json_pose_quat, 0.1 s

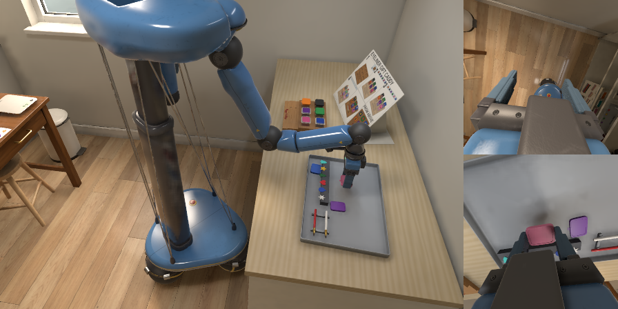R 336 -619 904, 1 -2 -100, -80 -59 0, 54. L 245 497 963, 14 25 -96, 70 -71 -8, 94. Base. Camera -569 -1019 1840, 48 57 -67, 76 -65 -1
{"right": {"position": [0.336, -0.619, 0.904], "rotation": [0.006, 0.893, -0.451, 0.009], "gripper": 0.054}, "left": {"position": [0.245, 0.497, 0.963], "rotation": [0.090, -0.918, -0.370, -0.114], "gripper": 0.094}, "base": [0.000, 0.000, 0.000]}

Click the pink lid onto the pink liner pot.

{"right": {"position": [0.361, -0.569, 0.914], "rotation": [0.011, 0.894, -0.447, 0.026], "gripper": 0.044}, "left": {"position": [0.245, 0.497, 0.962], "rotation": [0.089, -0.918, -0.370, -0.114]}}
